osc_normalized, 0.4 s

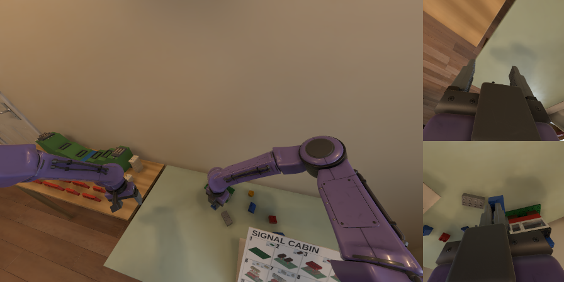R 449 -71 93, 0 0 -100, 72 69 0, 9. L 476 322 142, 0 0 -100, 9 -100 0, 73. Base. Camera 135 -11 769, 75 -8 -65, -11 -99 0

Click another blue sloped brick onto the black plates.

[0.003, 0.007, -0.002, 0.000, 0.000, 0.000, 0.99, -0.004, 0.014, 0.001, 0.000, 0.000, 0.000, -0.56, 0.000, 0.000, -0.032]
